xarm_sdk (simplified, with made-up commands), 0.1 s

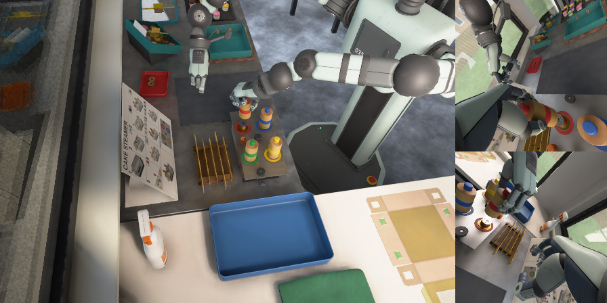R 603 -222 199, -1 0 -100, 59 81 0, 23, tips 14 14 90, 14 64 92, 6 37 62, -8 33 55. L 533 -89 194, -3 -1 -100, -47 88 0, 28, tips 13 -18 104, 21 -59 105, 5 -58 105, -9 -36 47. Base. Camera 968 436 929, -33 -46 -82, -84 54 4
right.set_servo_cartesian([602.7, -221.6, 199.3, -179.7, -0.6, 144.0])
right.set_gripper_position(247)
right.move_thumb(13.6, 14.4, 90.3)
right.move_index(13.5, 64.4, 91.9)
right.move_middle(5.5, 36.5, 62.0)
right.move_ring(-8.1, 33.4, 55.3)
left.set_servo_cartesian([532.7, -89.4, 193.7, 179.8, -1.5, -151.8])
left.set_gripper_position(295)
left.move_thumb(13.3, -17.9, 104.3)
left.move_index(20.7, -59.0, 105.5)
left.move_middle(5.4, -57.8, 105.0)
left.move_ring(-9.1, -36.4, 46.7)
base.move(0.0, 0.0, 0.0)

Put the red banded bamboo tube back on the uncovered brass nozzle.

right.set_servo_cartesian([604.2, -223.2, 199.6, -179.3, -0.5, 143.7])
right.move_thumb(13.7, 14.4, 90.1)
right.move_index(13.6, 64.5, 91.8)
right.move_middle(5.6, 36.6, 61.9)
right.move_ring(-8.1, 33.4, 55.5)
left.set_servo_cartesian([533.2, -89.4, 171.9, 180.1, -1.5, -151.8])
left.set_gripper_position(136)
left.move_thumb(16.4, -45.8, 94.4)
left.move_index(18.0, -41.8, 100.4)
left.move_middle(5.2, -46.7, 101.0)
left.move_ring(-9.1, -36.5, 46.8)
